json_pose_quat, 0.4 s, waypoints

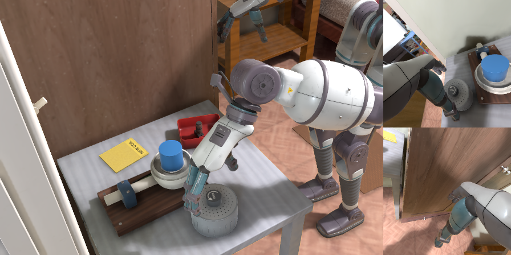R 359 -193 884, 0 -1 -100, 89 -47 0, 119, tips 21 -14 152, 30 130 154, 6 130 155. L 723 415 923, 0 -1 -100, -87 -49 0, 119, tips 21 16 151, 30 -132 152, 6 -133 153. Base. Camera 951 1017 1659, -23 -72 -66, -94 35 -6
{"right": {"position": [0.359, -0.193, 0.884], "rotation": [0.002, 0.856, 0.517, -0.001], "gripper": 0.119, "thumb": [0.021, -0.014, 0.152], "index": [0.030, 0.130, 0.154], "middle": [0.006, 0.130, 0.155]}, "left": {"position": [0.723, 0.415, 0.923], "rotation": [0.002, 0.863, -0.506, 0.002], "gripper": 0.119, "thumb": [0.021, 0.016, 0.151], "index": [0.030, -0.132, 0.152], "middle": [0.006, -0.133, 0.153]}, "base": [0.000, 0.000, 0.000]}

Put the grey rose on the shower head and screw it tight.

{"left": {"position": [0.722, 0.414, 0.905], "rotation": [0.000, 0.863, -0.506, 0.001], "thumb": [0.021, 0.016, 0.150], "middle": [0.006, -0.132, 0.153]}}
